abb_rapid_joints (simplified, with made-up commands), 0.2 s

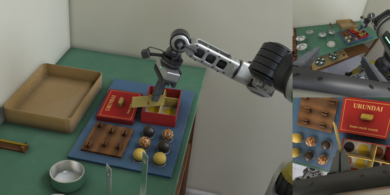R joints -49 22 84 114 -116 96 -18, 69 -597 116, 27 -15 -95, -49 -87 -1, 2. L joints 38 53 -4 141 -63 72 -16, 271 91 385, 6 -91 -41, -100 -3 -8, 110. Torso joints 436. Base. Camera 941 270 878, -59 -61 -53, -74 67 5
T_ROB_R: MoveAbsJ [-49.1,21.8,83.6,113.7,-116.1,95.8,-17.9], v10, fine, tool0;
T_ROB_R: g_MoveTo 1.8;
T_ROB_L: MoveAbsJ [37.6,53.1,-4.2,141.5,-63.2,71.8,-16.3], v10, fine, tool0;
T_ROB_L: g_MoveTo 110.0;
Set_torso [436.5];
Set_base [0.0,0.0,0.0];

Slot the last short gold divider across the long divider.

T_ROB_R: MoveAbsJ [-49.6,18.6,86.0,114.6,-118.3,95.8,-12.3], v150, fine, tool0;
T_ROB_R: g_MoveTo 0.0;
Set_base [-0.1,0.1,0.0];
